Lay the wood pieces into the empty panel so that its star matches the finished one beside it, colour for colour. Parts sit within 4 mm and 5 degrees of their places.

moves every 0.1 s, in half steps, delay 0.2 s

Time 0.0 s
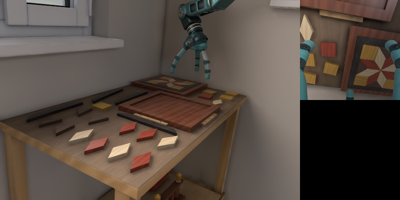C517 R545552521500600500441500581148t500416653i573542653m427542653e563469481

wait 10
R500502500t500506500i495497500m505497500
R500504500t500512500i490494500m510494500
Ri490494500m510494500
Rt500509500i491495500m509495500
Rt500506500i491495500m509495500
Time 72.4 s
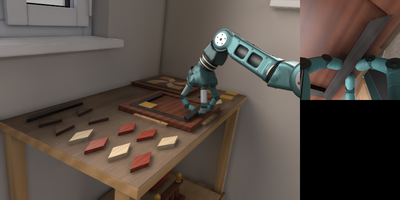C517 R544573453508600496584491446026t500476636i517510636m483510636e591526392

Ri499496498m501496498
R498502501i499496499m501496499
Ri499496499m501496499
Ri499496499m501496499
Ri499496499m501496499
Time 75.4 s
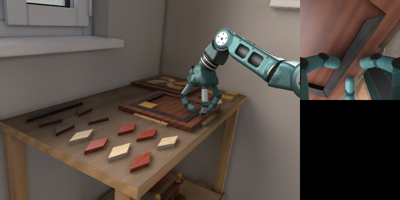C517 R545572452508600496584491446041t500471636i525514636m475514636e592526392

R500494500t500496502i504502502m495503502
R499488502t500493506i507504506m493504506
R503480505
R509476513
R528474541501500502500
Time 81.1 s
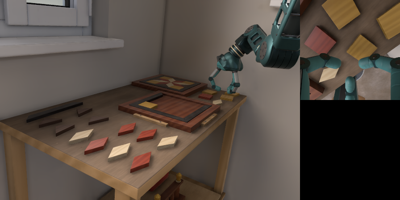C517 R580568508501600499596499473038t500473637i523513637m476514636e590517439

R498494499t500499500i501501500m499501500
R500488500t500494502i506504502m494503503
R503484503500498500500t500492505i508505506m492505506
R508484507500496500500t500493505
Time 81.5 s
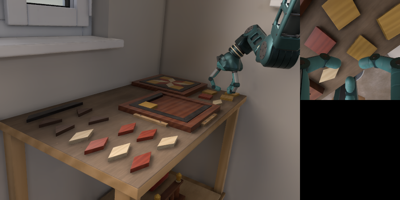C517 R580568508501600499596499473038t500472637i524514637m476514636e590517439

R519492520502486501500
R529504529502478501500
R527516529499480502500
R516520515500488500500
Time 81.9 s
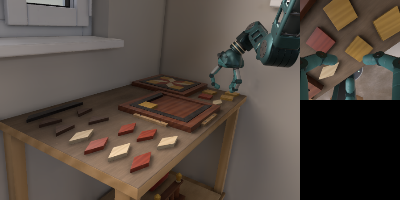C517 R582565510501600500597499477055t500465642i531518642m469518642e591516441

R507514506
Rt500499501
hold
hold
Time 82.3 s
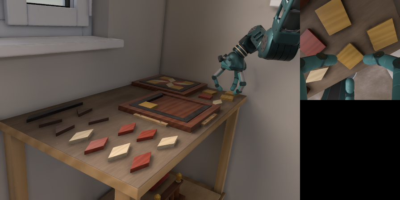C517 R585568514500600500599500487056t500464642i532518643m468518642e593513446

R500510500
R499522502
R499528502499500502500
R499528502
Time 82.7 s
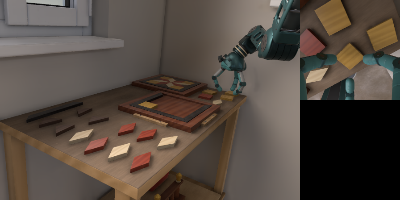C517 R585569514500600500599500487056t500463643i532518643m468518642e593513446

R500520500
R500512500
R500506500
hold
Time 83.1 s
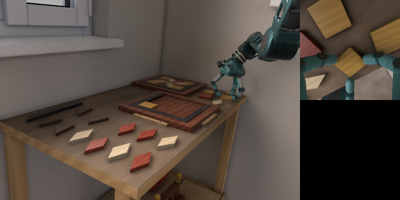C517 R585574514499600500599501487056t500463643i532518643m468518642e593512447

hold
Rt500502497i498499496m503498496
Rt500505494i496498494m505497495
hold
Rt500503496i500500499m499501501
Rt500500502i497498500m503499499
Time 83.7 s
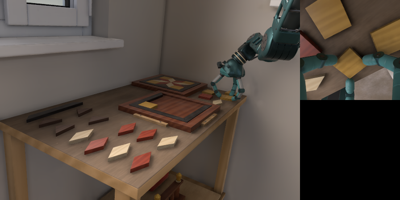C517 R585575514500600500599500487052t500465640i530517640m470517639e593512447

Rt500501503i494497499m506496498
Rt500503503i493496498m509495497
hold
Rt500504499i493496497
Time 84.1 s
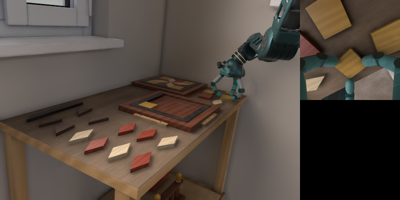C517 R585575514500600500599500487052t500466640i530517639m470517639e593512447

hold
hold
hold
hold
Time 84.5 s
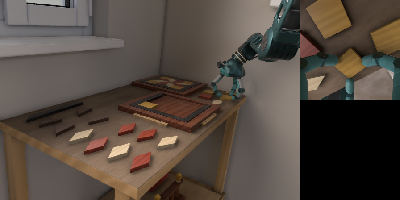C517 R585575514499600500599501487051t500466641i529517639m470517640e593512447

R500498500
R500492500
R499482498
R495472494
R476466474498506499500
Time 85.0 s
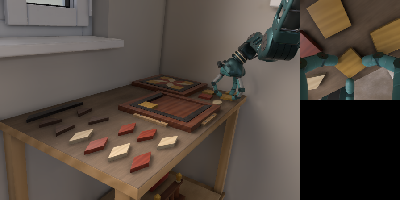C517 R585574514499600500599501487051t500466641i529517639m470517640e593512447

R454466449496512499500
R433472422494516498500
R422478409494518498500
R416486403494516498500
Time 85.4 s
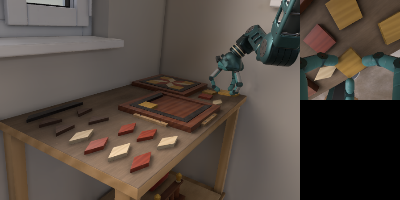C517 R579567507500600499598500481051t500466641i529517639m470517640e591516441

R413490404494514498500
R415492404494512498500
R416494403494510498500
R416498403494506500500
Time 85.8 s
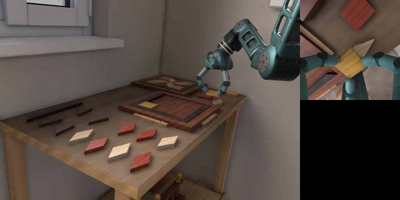C517 R562564487501600495596497471051t500466641i529517639m470517640e585523424

R414500402494502500500
R414504402494500500500
R417506405494498500500
R422508411494498500500
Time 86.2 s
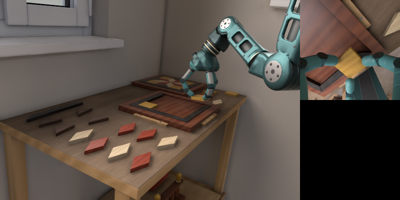C517 R545564466503600491594495467051t500466641i529517639m470517640e583526409

R430512419494498500500
R448514441496498501500i492497497m508496496
R469514464i492497497
R486510485i492497497
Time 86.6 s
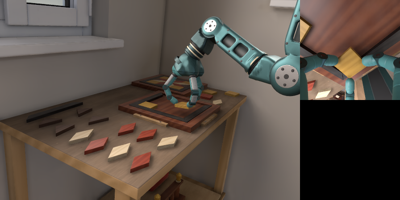C517 R529566448503599488595493469051t500466641i529517639m470517640e584527402

Ri492497497m508496497
Ri492497497
R502500501499500502500i492497497
Rt500504498i492497497
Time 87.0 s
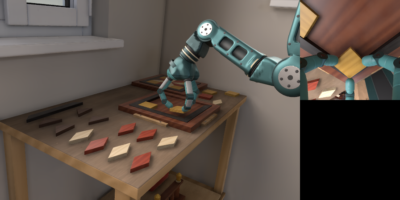C517 R527568445503599487595493469051t500466641i529517639m470517639e585527401

R500498500i492497497
R499500502500498500500i492497497
R499502502499496502500i492497497
R499506502501494502500i492497497
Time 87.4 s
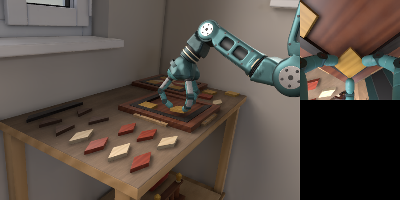C517 R527568445502599487595494469051t500466641i529517639m470517640e585527401

R499510502501494502500i492498497
R500512500i492498497
R500512500i492498497
R500510500i492498497
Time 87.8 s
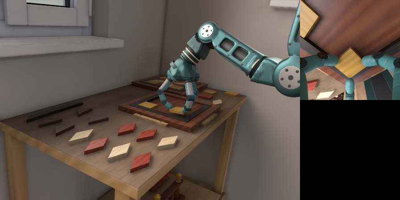C517 R526569446501599487596495473051t500466641i529517639m470517640e585527401

R500506500i492498497
R500504500i492498497
Ri492498497
Ri492498497
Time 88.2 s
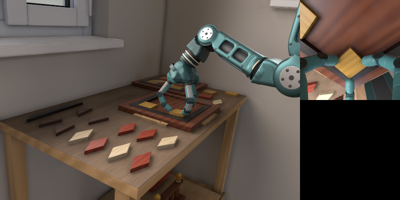C517 R526571446501599487596495473051t500466641i529517639m470517640e586527400

Ri492498497
Ri492498497
Rt500503499i494498498m506497498
Rt500501499i498499499m502499499
Rt500499501i500500501m500500501
Rt500498502i501501502m499501502
Rt500498503i502501504m498501504
Rt500497504i504502506m497502505
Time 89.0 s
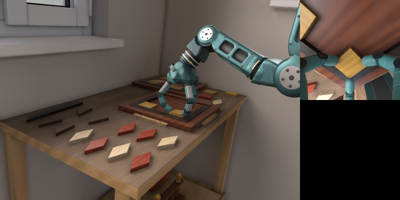C517 R526571446501599487596495473052t500466641i529517639m470517640e586527400

Rt500498502i503502504
hold
hold
hold
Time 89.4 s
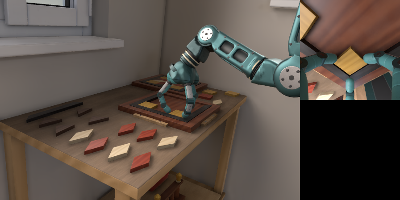C517 R526571446501599487596495473059t500463645i533519645m467519645e586527400

R501500498t500499500
R502500492
R503500488t500499500
R504500487t500499500
R503500488
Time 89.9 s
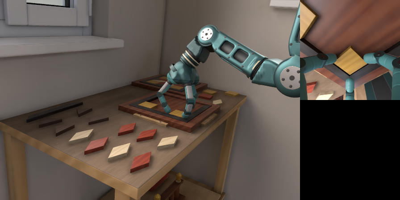C517 R527571445501599487596495473060t500462645i533519645m467519645e586527400

hold
hold
R499496502
R499494504
